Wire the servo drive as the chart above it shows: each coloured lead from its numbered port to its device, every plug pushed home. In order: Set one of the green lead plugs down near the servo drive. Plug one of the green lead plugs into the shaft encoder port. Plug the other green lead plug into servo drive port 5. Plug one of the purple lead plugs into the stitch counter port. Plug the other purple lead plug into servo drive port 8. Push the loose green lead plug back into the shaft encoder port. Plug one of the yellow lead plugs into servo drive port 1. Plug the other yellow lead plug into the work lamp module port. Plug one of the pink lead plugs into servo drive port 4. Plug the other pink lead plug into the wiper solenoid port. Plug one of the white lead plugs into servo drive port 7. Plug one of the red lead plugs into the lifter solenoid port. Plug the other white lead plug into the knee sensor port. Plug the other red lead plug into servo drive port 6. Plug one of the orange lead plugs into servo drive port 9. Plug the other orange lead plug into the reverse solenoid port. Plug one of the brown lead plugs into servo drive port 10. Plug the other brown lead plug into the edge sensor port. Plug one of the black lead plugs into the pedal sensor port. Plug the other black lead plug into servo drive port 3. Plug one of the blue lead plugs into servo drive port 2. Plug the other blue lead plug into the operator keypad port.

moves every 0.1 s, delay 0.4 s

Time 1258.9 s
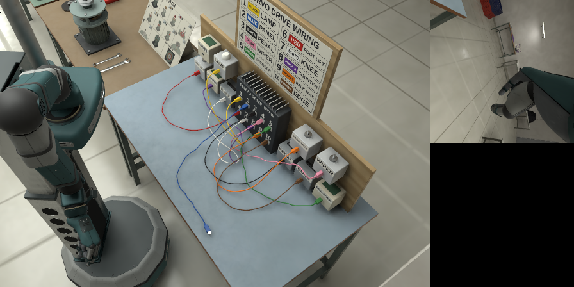C553 R406778350471584455569486429014t515526624i515567625m506543574e404648380

B540498490
B533498493
B526498495
B518498498
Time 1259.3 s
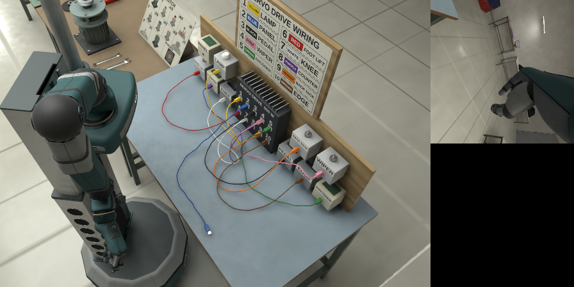C553 R426778345468584457564486424014t515526624i515567625m506543574e423648376

B510499501
hold
hold
hold
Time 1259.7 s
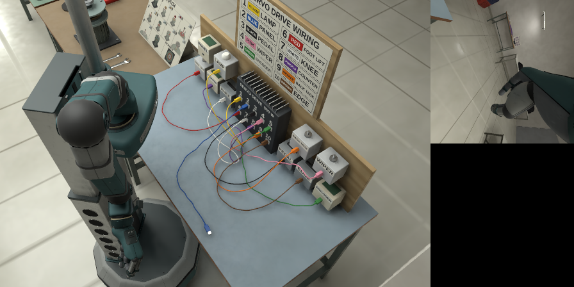C553 R435778342466584458562486423014t515526624i515567625m506543574e433648373

hold
hold
hold
hold
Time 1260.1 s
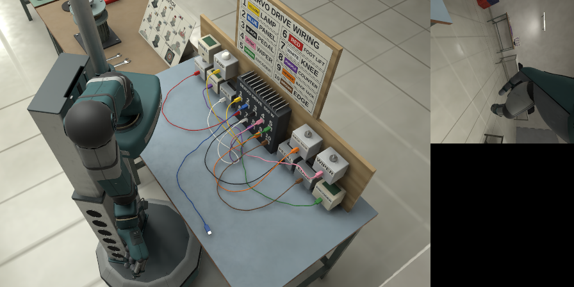C553 R436778342467584457562486423014t515526624i515567625m506543574e434648373

hold
hold
R509503506499496501500
R519507512499492503500
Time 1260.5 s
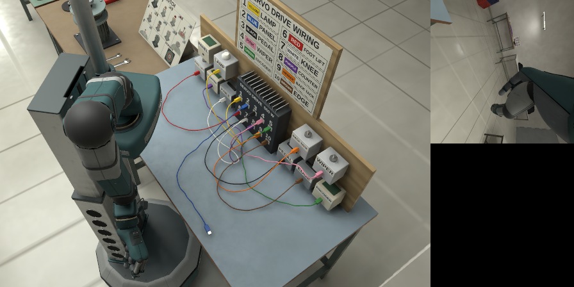C553 R436778342467584458562486423014t515526624i515567625m506543574e434648373

R530512519498487504500
R540516524497482506500
R548520529496478506500
R552522532495476506500
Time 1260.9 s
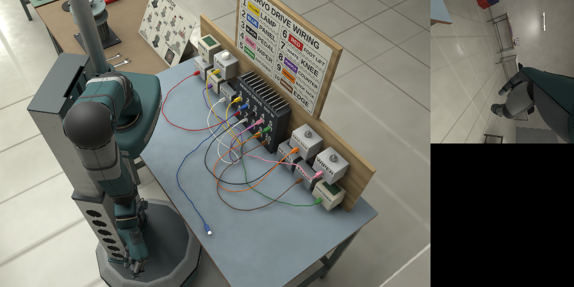C553 R439780344468583455567486427014t515526624i515567625m506543574e437651372

R551524536494475506500
R547525541494474506500
R541525547494475506500
R534526552493475505500
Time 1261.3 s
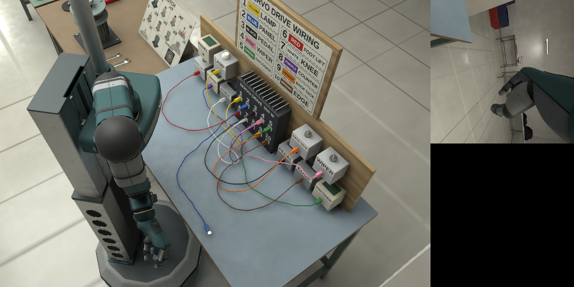C553 R456786354474578444584489447014t515526624i515567625m506543574e456663371

R529528555493475504500
R524529555493475504500
R519530551493477503500
R514531544494479502500
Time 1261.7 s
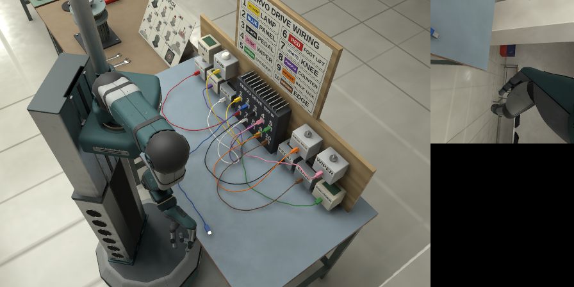C553 R476798374494570429599496487014t515526624i515567625m506543574e479683379

R509531538494482502500
R506530532495485502500
R504525524496488501500
R503518516497492500500
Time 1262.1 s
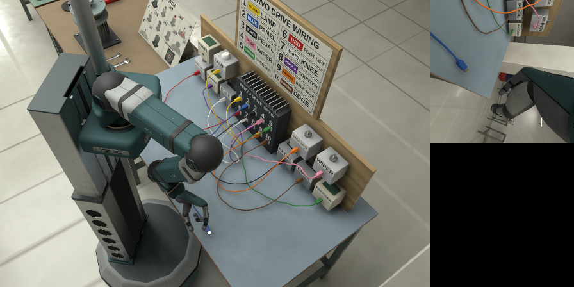C553 R485811395516562423598501521014t515526624i515567625m506543574e495705395

R502510508499496500500
R501503503
hold
hold
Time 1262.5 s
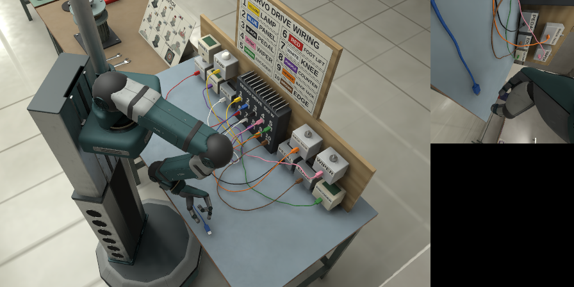C553 R488821405529557423592505538014t515526624i515567625m506543574e499719407

hold
hold
hold
hold
hold
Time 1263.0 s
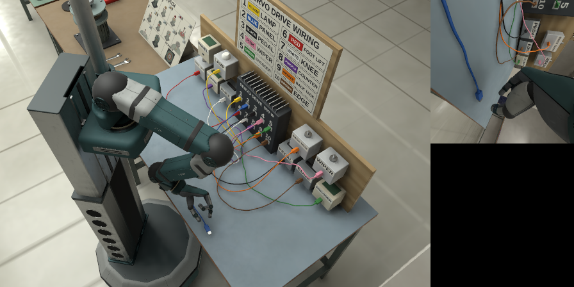C553 R488822406530557423592505539014t515526624i515567625m506543574e499719408

R499500500
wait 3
R501503499
R502507498
R502512496500501500500
R502515496
R502516496500501500500
R502517496
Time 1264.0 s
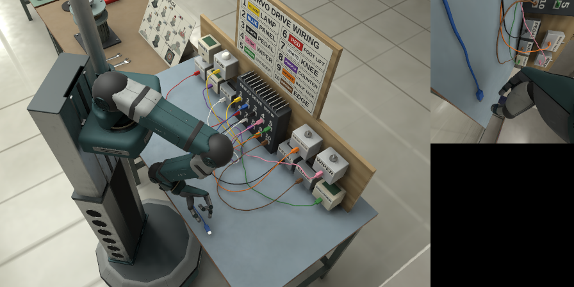C553 R488824405529557423592505539014t515526624i515567625m506543574e499720408

R502516498
R501514499
R500511500
R500507500
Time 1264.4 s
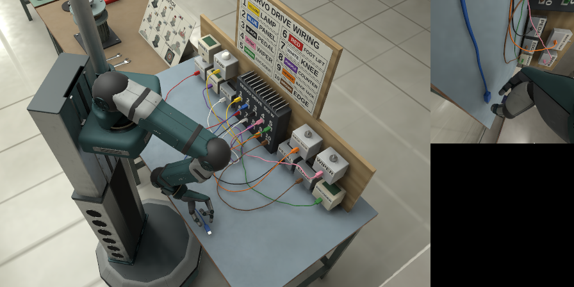C553 R489831403528557423593505537014t515526624i515567625m506543574e497725407

R500504500
hold
hold
Rt500504500i500495500
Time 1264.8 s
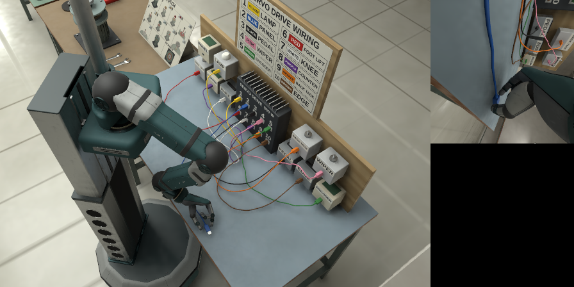C553 R489836403528557423593505537014t515526624i515567625m506543574e495729407

hold
Rt500504500i501494500
Rt500504500i501494500
Ri501494500
Rt500503500i501493499
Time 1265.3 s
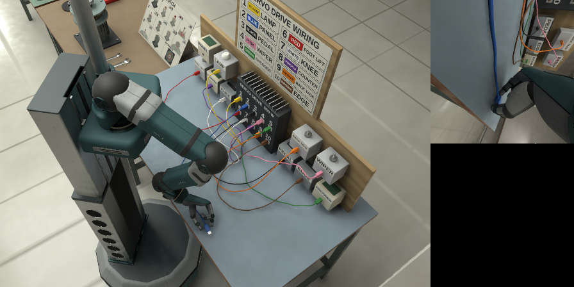C553 R489836403528557423593505537009t515529624i515564626m506543574e495729408

Rt500502500i501495499
Rt500508498i501491497m500500498
Rt501512496i502488495m500500497
Rt501510497i502490496m500500497
